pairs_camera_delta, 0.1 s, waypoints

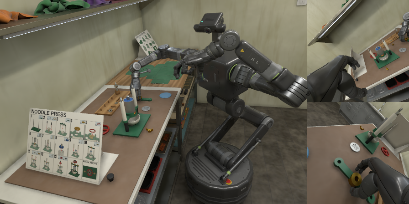R -104 -35 1558, 10 87 48, -4 49 -87, 52, tips 15 13 125, 23 81 126, 6 80 126, -10 40 66, -22 39 60. L 143 -101 888, -19 82 53, 95 29 -11, 66, tips 15 -6 124, 24 -87 125, 7 -88 125, -10 -41 66, -21 -39 60. Base. Camera 736, -10 -87 -48

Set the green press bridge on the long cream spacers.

R: position x=+0 y=+2 z=+1 rotation rx=+0.0 ry=+0.0 rz=+0.1 grip=+1 thumb thumb_x=+0 thumb_y=+0 thumb_z=+0 index index_x=+0 index_y=+0 index_z=+0 middle middle_x=+0 middle_y=+0 middle_z=+0 ring ring_x=+0 ring_y=+0 ring_z=-1 little little_x=+1 little_y=+1 little_z=-1 | L: position x=+0 y=+0 z=+0 grip=+1 thumb thumb_x=-1 thumb_y=+0 thumb_z=+0 index index_x=+0 index_y=+0 index_z=+0 middle middle_x=+0 middle_y=-1 middle_z=+0 little little_x=+0 little_y=+0 little_z=+0 | base forward=+0 left=+0 turn_left=+0.0
